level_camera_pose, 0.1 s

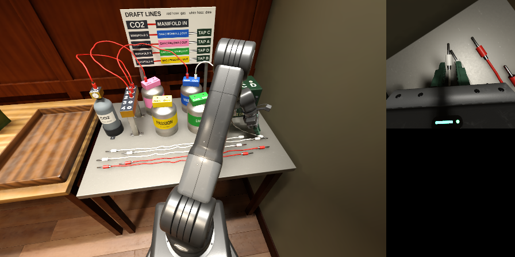R 353 652 629, 47 87 -18, -35 0 -94, 21. Base. Head -2 45. Camera 697, 0 71 71, 100 0 0
R588663407547587482465500406021 B500500500 E500500

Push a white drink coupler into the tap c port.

R595666405546587481462500407014
